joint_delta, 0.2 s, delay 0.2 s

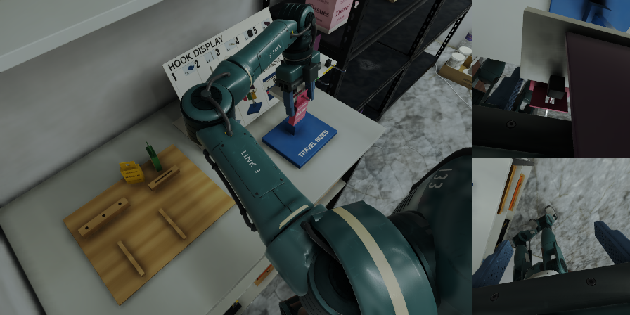R joints 149 73 -118 112 -61 111 -118, 330 -351 370, -3 2 -100, -37 -93 -1, 110. L joints 94 20 -88 75 -73 96 -96, 491 61 222, -22 -12 -97, 47 -88 0, 70. Torso joints 453. Base. Camera 3 365 756, 56 -15 -81, -28 -96 -2

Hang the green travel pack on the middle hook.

L516501510519514512526500 B500500500
